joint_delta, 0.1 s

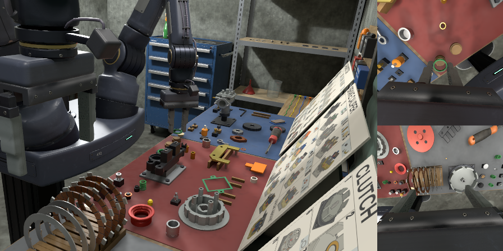R joints 24 6 2 95 -20 72 -17, 379 -418 223, 0 0 -100, 1 -100 0, 110. L joints -11 21 1 139 -41 31 4, 287 166 46, 0 0 -100, -70 -71 0, 31. Torso joints 531. Base. Camera 687 -714 411, -36 87 -34, 91 40 8

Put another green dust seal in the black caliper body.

R500501500500500500500500 L456453549458594602535491 B500500500
